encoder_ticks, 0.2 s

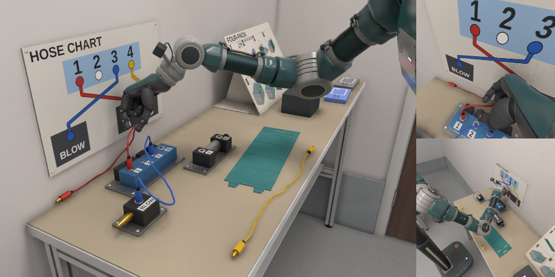R joints 34 32 -30 90 43 -60 42, 641 -120 136, 4 47 -88, 99 -11 -1, 6, tips 16 32 124, 16 63 124, 6 43 73, -10 40 65, -21 39 59. Torso joints 817. Base. Camera 232 612 488, 26 -87 -43, -96 -29 0
2435,2412,1703,3073,2534,1361,2528,6,16,32,124,16,63,124,6,43,73,-10,40,65,-21,39,59,817,0,0,2048

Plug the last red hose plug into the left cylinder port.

2427,2399,1696,3059,2519,1379,2528,6,15,28,125,15,66,125,6,43,74,-10,40,66,-21,39,60,817,0,0,2048
